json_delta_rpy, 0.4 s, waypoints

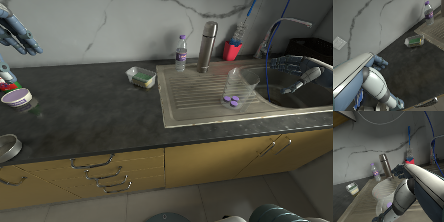R 432 -468 197, 41 78 -48, 91 -36 20, 93, tips 15 -21 116, 21 115 112, 4 117 116, -13 117 113, -29 112 91. L 445 203 317, 0 0 -100, -100 0 0, 93, tips 15 10 122, 21 -103 119, 4 -105 123, -13 -106 119, -28 -102 98. Camera 127 -18 444, 67 -15 -73, -23 -97 0

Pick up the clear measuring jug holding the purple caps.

{"right": {"position": {"x": 13.3, "y": -56.7, "z": -55.4}, "rotation": {"roll": 11.3, "pitch": 3.0, "yaw": -6.0}, "thumb": {"thumb_x": 0.8, "thumb_y": -0.2, "thumb_z": -0.3}, "index": {"index_x": 0.0, "index_y": -0.1, "index_z": 0.3}, "middle": {"middle_x": 0.1, "middle_y": 0.0, "middle_z": -0.1}, "ring": {"ring_x": 0.1, "ring_y": 0.0, "ring_z": 0.0}, "little": {"little_x": 0.1, "little_y": 0.3, "little_z": 0.3}}, "left": {"position": {"x": 0.6, "y": -0.2, "z": -0.2}}}
